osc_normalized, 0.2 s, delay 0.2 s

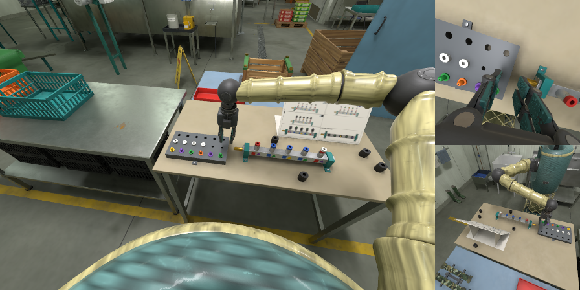R 666 49 79, 0 0 -100, 0 -100 0, 34. Base. Camera 129 11 618, 66 10 -74, 15 -99 0

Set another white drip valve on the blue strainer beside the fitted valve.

[0.002, 0.250, -0.064, 0.000, 0.000, 0.000, 0.39, 0.000, 0.000, 0.000]
